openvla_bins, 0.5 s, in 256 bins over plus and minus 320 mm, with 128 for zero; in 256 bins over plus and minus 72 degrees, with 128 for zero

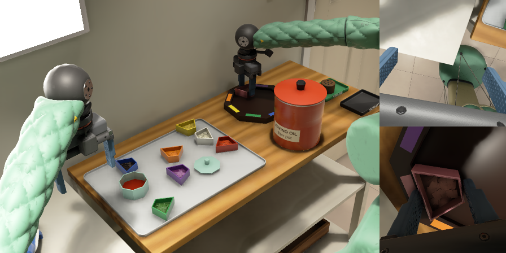R 211 -140 1838, 5 82 57, 51 47 -72, 53. L -216 99 1042, 5 82 57, 75 -40 52, 110. Camera 982, -5 -82 -57

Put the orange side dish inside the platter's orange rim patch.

125 120 119 128 129 129 123 128 128 128 128 128 128 255
